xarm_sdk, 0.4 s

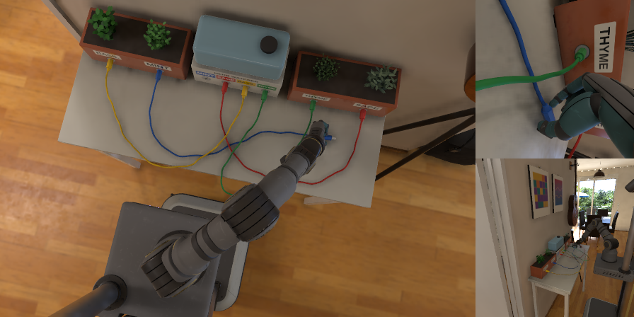R 487 -332 13, 5 -55 -83, 100 9 0, 15, tips 12 20 104, 13 59 106, 5 36 62. Base. Camera 209 -103 1138, 14 1 -99, 21 -98 2
arm.set_servo_cartesian([487.0, -332.5, 12.7, -180.0, 33.5, 95.3])
arm.set_gripper_position(159)
arm.move_thumb(12.5, 19.9, 104.3)
arm.move_index(13.0, 58.7, 105.5)
arm.move_middle(5.2, 36.4, 62.2)
base.move(0.0, 0.0, 0.0)

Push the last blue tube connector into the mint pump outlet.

arm.set_servo_cartesian([486.8, -332.5, 11.5, -180.0, 33.5, 95.3])
arm.set_gripper_position(42)
arm.move_thumb(12.6, 27.3, 104.3)
arm.move_index(12.9, 49.6, 105.7)
arm.move_middle(5.1, 36.5, 62.1)
